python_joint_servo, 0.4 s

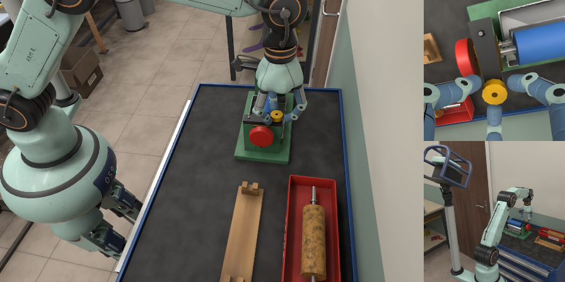R joints 2 36 68 0 72 -40, 603 -25 1106, 0 -1 -100, 79 62 0, 34, tips 0 -25 146, 22 13 147, -21 12 147. Torso joints 319. Base. Camera 542 -523 1572, -13 67 -74, 99 6 -12
arm.servo_j([0.039, 0.627, 1.185, -0.004, 1.254, -0.700])
arm.gripper.move(0.034)
arm.move_thumb(0.000, -0.025, 0.146)
arm.move_index(0.022, 0.013, 0.147)
arm.move_middle(-0.021, 0.012, 0.147)
torso.move(0.319)
base.move(0.000, 0.000, 0.000)

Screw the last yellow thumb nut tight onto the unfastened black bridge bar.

arm.servo_j([0.041, 0.625, 1.190, 0.001, 1.248, -1.663])
arm.move_index(0.022, 0.012, 0.147)
arm.move_middle(-0.021, 0.012, 0.146)
